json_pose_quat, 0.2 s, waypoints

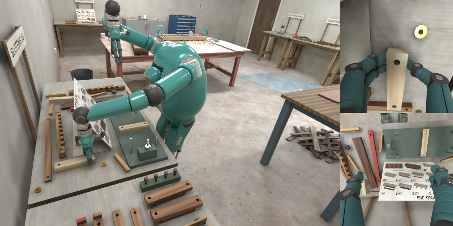R 372 5 400, 0 0 -100, 0 100 0, 126, tips 0 -75 146, 12 74 147, -12 74 147. L 591 356 30, 0 -2 -100, -1 100 -2, 32, tips 0 26 145, 12 -24 146, -12 -23 147. Base. Camera 602 1140 721, -40 -76 -51, -90 42 8
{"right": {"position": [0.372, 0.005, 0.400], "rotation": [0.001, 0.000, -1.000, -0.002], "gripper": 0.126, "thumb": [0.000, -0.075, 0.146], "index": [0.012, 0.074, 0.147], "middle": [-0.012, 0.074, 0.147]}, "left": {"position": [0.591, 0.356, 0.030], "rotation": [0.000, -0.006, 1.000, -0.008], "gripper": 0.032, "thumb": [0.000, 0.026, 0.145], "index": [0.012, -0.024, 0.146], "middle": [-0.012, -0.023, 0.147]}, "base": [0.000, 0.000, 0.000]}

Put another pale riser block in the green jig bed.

{"left": {"position": [0.592, 0.357, 0.033], "gripper": 0.016, "thumb": [0.000, -0.007, 0.129], "index": [0.012, 0.001, 0.136], "middle": [-0.012, 0.002, 0.136]}}
